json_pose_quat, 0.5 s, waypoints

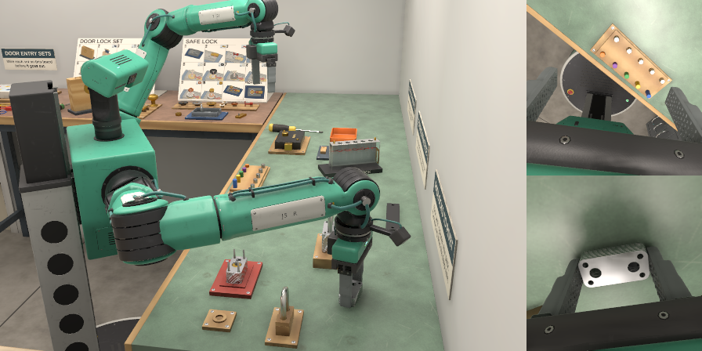R 412 -693 16, 1 0 -100, -72 -69 0, 64. L 501 -6 272, 0 0 -100, 0 -100 0, 110. Base. Camera -50 -1465 615, 32 87 -37, 93 -36 -2
{"right": {"position": [0.412, -0.693, 0.016], "rotation": [0.000, 0.920, -0.391, 0.004], "gripper": 0.064}, "left": {"position": [0.501, -0.006, 0.272], "rotation": [0.001, -1.000, 0.000, 0.001], "gripper": 0.110}, "base": [0.000, 0.000, 0.000]}

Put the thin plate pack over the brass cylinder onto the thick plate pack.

{"right": {"position": [0.392, -0.678, 0.078], "rotation": [0.000, 0.928, -0.372, 0.000], "gripper": 0.054}}
